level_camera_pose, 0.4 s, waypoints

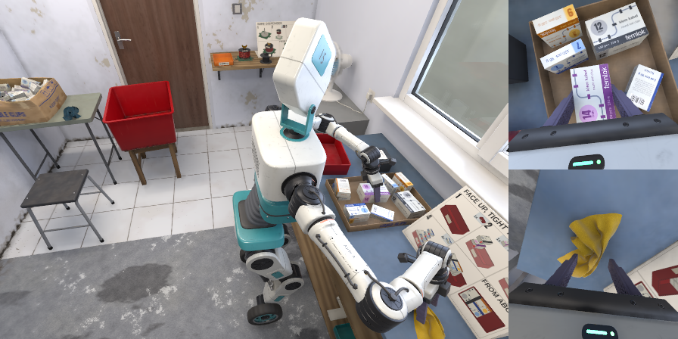R 588 921 310, 22 94 -26, 78 -1 62, 75. L 589 924 837, 36 93 2, 4 0 -100, 78. Base. Camera 955, 1 68 73, 100 -1 0
R647730328522594474578499562075 L647731459536593502504500400078 B500500500

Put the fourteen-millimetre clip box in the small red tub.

R645705330 L646711463536593501504500400069
